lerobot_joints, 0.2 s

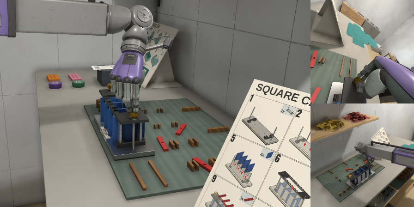R joints -5 86 191 -30 -109 125, 669 -45 945, 1 0 -100, -57 -82 0, 10, tips 13 35 122, 23 61 122, 6 60 123, -8 31 78, -18 32 70. Torso joints 690. Base. Camera 343 -800 1229, 43 84 -32, 90 -44 4
{"j1.pos": -4.6, "j2.pos": 86.2, "j3.pos": 190.9, "j4.pos": -29.5, "j5.pos": -108.6, "j6.pos": 125.4, "grip.pos": 11, "thumb_x.pos": 13.3, "thumb_y.pos": 34.9, "thumb_z.pos": 121.6, "index_x.pos": 23.5, "index_y.pos": 60.5, "index_z.pos": 122.5, "middle_x.pos": 6.2, "middle_y.pos": 60.2, "middle_z.pos": 122.6, "ring_x.pos": -8.4, "ring_y.pos": 31.4, "ring_z.pos": 78.4, "little_x.pos": -18.1, "little_y.pos": 32.0, "little_z.pos": 70.0, "t1.pos": 690.3, "forward.pos": 0.0, "left.pos": 0.0, "turn_left.pos": 0.0}

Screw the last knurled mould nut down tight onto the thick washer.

{"j1.pos": -4.4, "j2.pos": 86.6, "j3.pos": 197.0, "j4.pos": -29.0, "j5.pos": -110.5, "j6.pos": 127.3, "grip.pos": 16, "thumb_x.pos": 16.0, "thumb_y.pos": 30.1, "thumb_z.pos": 123.5, "index_x.pos": 23.8, "index_y.pos": 60.9, "index_z.pos": 122.6, "middle_x.pos": 6.2, "middle_y.pos": 59.8, "middle_z.pos": 122.5, "ring_x.pos": -8.8, "ring_y.pos": 31.2, "ring_z.pos": 77.4, "little_x.pos": -17.6, "little_y.pos": 32.4, "little_z.pos": 69.6, "t1.pos": 690.0, "forward.pos": 0.1, "left.pos": -0.1, "turn_left.pos": 0.0}
